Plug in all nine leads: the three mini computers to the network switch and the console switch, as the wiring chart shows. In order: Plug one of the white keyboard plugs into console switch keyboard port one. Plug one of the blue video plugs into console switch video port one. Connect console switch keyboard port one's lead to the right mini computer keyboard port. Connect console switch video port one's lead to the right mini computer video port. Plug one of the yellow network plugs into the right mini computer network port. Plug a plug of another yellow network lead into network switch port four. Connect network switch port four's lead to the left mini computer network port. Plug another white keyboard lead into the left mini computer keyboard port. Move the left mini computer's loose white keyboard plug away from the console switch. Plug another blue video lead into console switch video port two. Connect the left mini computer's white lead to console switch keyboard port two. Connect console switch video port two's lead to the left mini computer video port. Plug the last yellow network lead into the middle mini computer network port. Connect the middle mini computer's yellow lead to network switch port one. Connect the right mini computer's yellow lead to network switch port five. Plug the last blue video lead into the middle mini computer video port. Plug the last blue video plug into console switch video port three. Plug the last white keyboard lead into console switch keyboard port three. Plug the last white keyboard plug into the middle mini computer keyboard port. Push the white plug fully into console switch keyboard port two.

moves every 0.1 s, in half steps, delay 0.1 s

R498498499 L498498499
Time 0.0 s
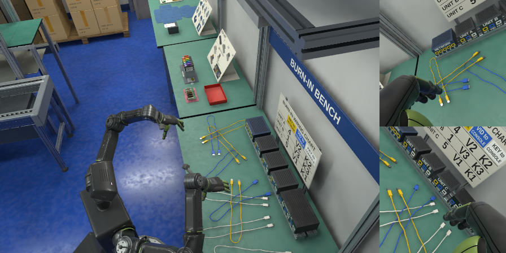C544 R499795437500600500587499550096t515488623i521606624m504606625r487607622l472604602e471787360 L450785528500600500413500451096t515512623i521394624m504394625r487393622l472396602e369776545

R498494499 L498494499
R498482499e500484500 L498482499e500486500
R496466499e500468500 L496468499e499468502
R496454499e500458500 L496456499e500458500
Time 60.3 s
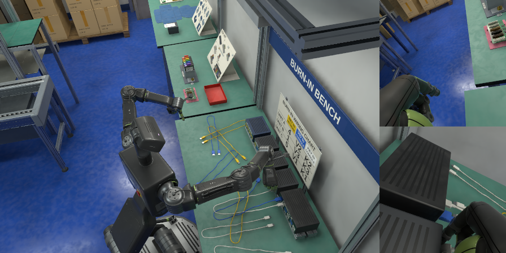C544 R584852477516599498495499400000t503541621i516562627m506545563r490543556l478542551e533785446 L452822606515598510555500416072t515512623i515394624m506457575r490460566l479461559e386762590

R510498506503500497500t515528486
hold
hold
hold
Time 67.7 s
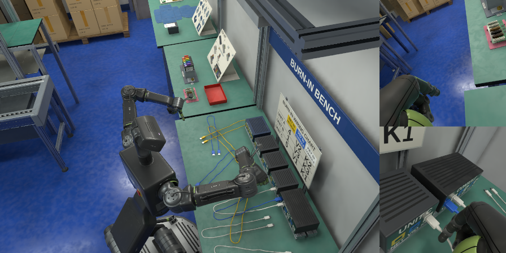C544 R567847490522596518563500423013t515527624i515567626m506543571r490541565l478540558e534773431 L452822606515598509555500416072t515512623i515394624m506457575r490460566l479461559e386762590

R480554539502450501500m500500502
R490546513503464499500m500500502r500499501
R498530499503480499500m500500502
R500514496502492501500
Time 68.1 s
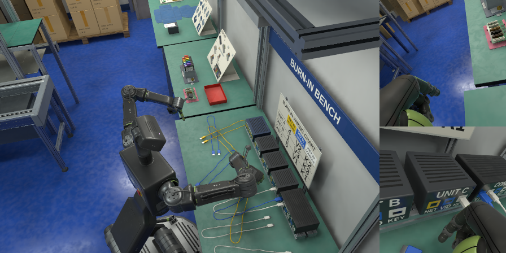C544 R564857496517596523582500442013t515527624i515566626m506543573r490540566l479540559e535776432 L453822606514598509555500416072t515512623i515394624m506457575r490460566l479461559e386762591

hold
hold
R501498498
R501500498t500496500i500504500
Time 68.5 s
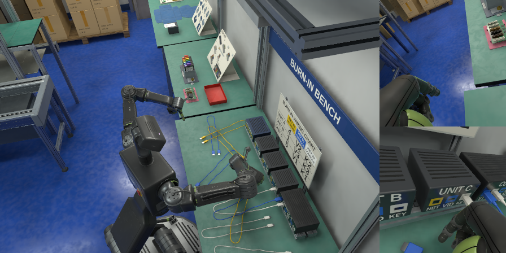C544 R565858496516596524583500444013t515527624i515566626m506543574r490540566l479540559e535777431 L453822606515598509555500416072t515512623i515394624m506457575r490460566l479461559e385762590

R503504503
R507510509t500497500
R513522521
R518530529501498498500
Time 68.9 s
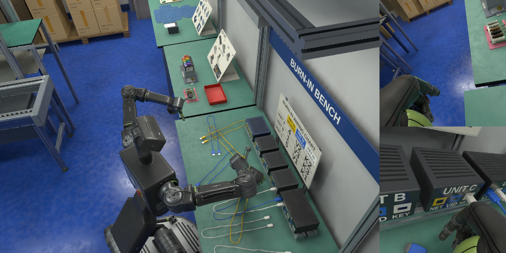C544 R566860498516596524583500444018t515523624i515570626m506543574r490540566l479540559e535778432 L453822606515598509555500416072t515512623i515394624m506457575r490460566l479461559e385762590

R512528522
R505522509
R502518501
R501514498
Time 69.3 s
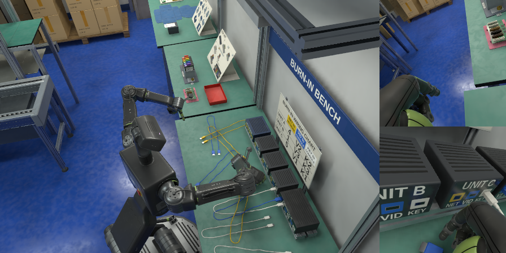C544 R568866502516596524583500444018t515523624i515570626m506543574r490540566l479540559e535783438 L453822607514598509555500416072t515512623i515394624m506457575r490460566l479461559e385762590

R500510496
R500506496
R499502497
hold
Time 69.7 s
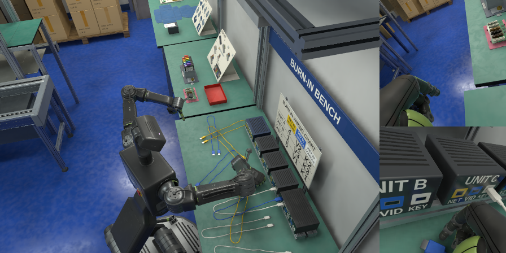C544 R568868502516596525583500444018t515524624i515570626m506543574r490540566l479540559e535785438 L453822606515598509555500416072t515512623i515394624m506457575r490460566l479461559e385762590

hold
R499500497t500505500i500494500
R499502497
Rt500505500i500494500
Rt500505500i500493500
Rt500505500i500494500
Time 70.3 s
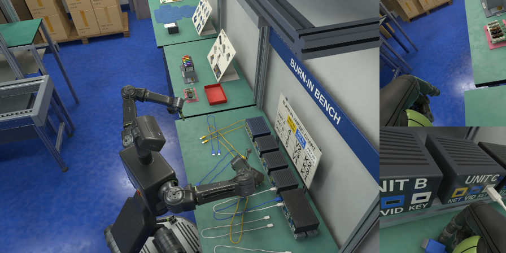C544 R568868502516595525583500444013t515526625i515565626m506543574r490540566l479540559e535785438 L452822606515598509555500416072t515512623i515394624m506457575r490460566l479461559e385762590

Rt500506500i501493500
R502502494498502499500t500507499i501493499
Rt500504499i500497499
Rt500510497i501492497m500500499r500500499l500500499
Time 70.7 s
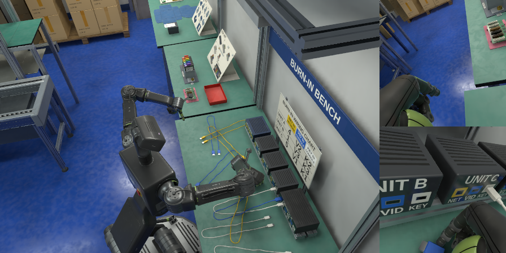C544 R568868502516596525583500444009t515527625i516559626m506543574r490540566l479540559e535785438 L452822606515598509555500416072t515512623i515394624m506457575r490460566l479461559e386762590

R502504496500500500500t501515496i502488496m500500497r500500497l500500497
Rt501519495i502486495
Rt501517495m500500497r500500497
Rt501518495i502486495m500500497r500500497l501501498
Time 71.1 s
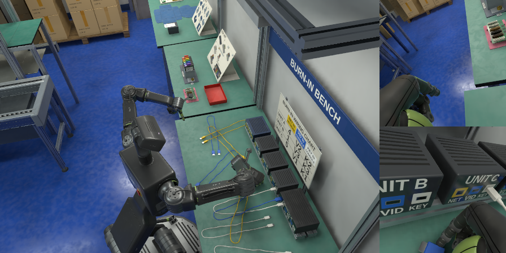C544 R568868502516596525583501444008t515528625i516557626m506544571r490540563l479540557e535785438 L452822606515598509555500416072t515512623i515394624m506457575r490460566l479461559e386762590

Rm500500497l501501498
R502500496t502520494i503483493m500500497r500500497l501501498
R502496496t502525492i504479491m500500497r500500497l500500498
R500486496i504478490m500500497l500500498
R493466495500508500500t502522493i503481492m500500497r500501497l500500498
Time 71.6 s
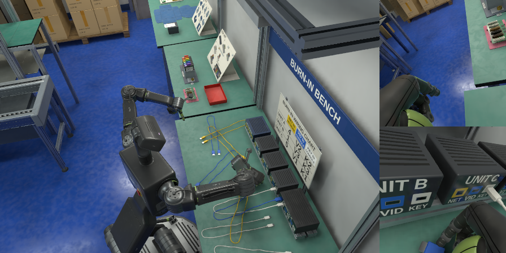C544 R568868502516596524583500444007t515528625i516557626m507544568r490540560l479541554e535785438 L453822606515598509555500416072t515512623i515394624m506457575r490460566l479461559e386762590

R484448496500520500500t502515496i502487495m500500497l500501498
R471434490500538500500t503513497i502490497m500500497
R463430480497554501500i502488496m500501498r500501499l500501499
R470442457497562503500t502516496i502485495
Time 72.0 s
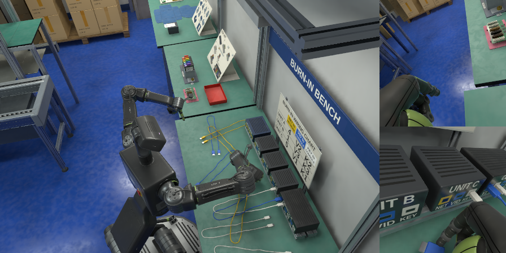C544 R564856500521596521569500428008t515529625i516558626m507544564r490541557l478542552e534778440 L453822606515598509555500416072t515512623i515394624m506457575r490460566l479461559e385762590

R484462435498564504500t502518495i502482493r500501499e500484489
R497476417499564502500t502520494i503481492r499501499
R506488416499560502500t503522493i504478491r499502499
R519504443499540502500t503525492i504477490
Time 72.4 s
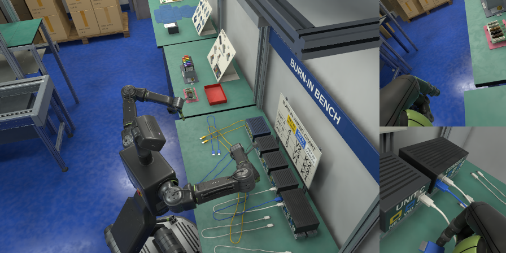C544 R562849486526596509530501404008t515529625i516558626m507545563r490542556l478542551e535777435 L453822606515598509555500416072t515512623i515394624m506457575r490460566l479461559e386762590

R530518475499516502500t503521493i504480492
R526518495t502519494i501482493m500500499
R517510501t503511497i498488496l500500499
Rt505511497
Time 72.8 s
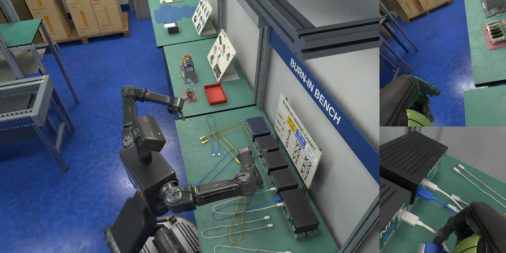C544 R567852481525597505517501402007t514530624i518558626m507545563r490543556l478542551e535779436 L453822606514598509555500416072t515512623i515394624m506457575r490460566l479461559e385762590

hold
R499498497t503512497i501488496
Rt501512497
hold
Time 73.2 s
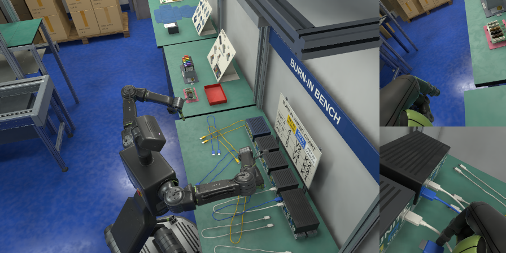C544 R567852481526597505518501402008t517529625i516559626m507545562r490543556l478542550e535779436 L452822606515598509555500416072t515512623i515394624m506457575r490460566l479461559e385762590

hold
R504498500498500499500
R513498501497498497500
R526498504496496494500
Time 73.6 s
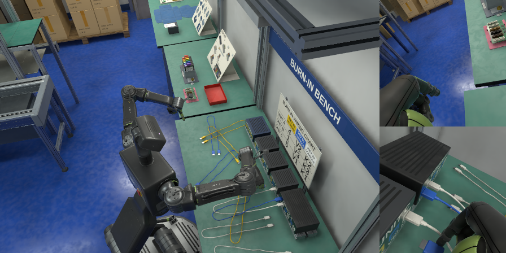C544 R568852481526597505518500402008t517529625i516559626m507545562r490543556l478542550e535779436 L453822606515598509555500416072t515512623i515394624m506457575r490460566l479461559e385762590

R534498507494494493500
R531498508494494493500
R526496504496496494500t499512497
R519498501
